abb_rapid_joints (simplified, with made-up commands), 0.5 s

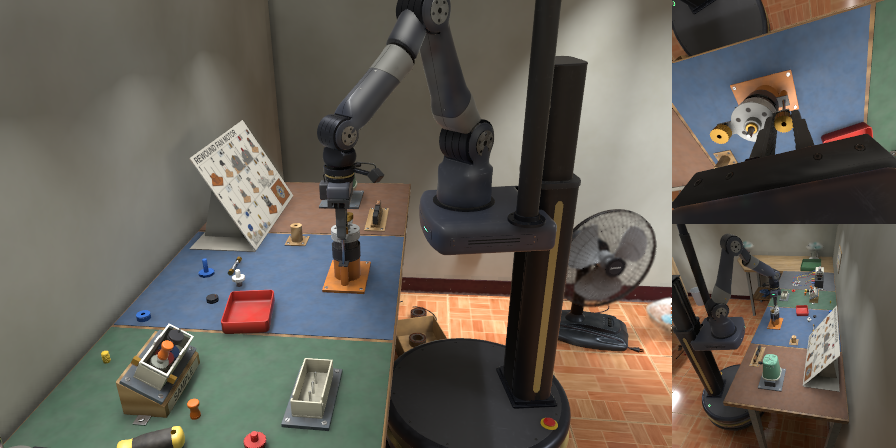R joints -37 32 94 0 53 -136, 396 255 151, 0 0 -100, 12 99 0, 24. Torso joints 523. Base. Camera 409 1403 668, 0 -92 -40, -100 2 -5
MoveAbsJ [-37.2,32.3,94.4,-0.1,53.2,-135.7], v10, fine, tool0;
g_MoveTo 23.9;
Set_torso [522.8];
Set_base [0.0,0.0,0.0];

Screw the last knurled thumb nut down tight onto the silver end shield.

MoveAbsJ [-37.2,32.2,94.5,-0.2,53.1,-72.2], v10, fine, tool0;
g_MoveTo 0.0;
Set_base [-0.1,0.0,0.0];
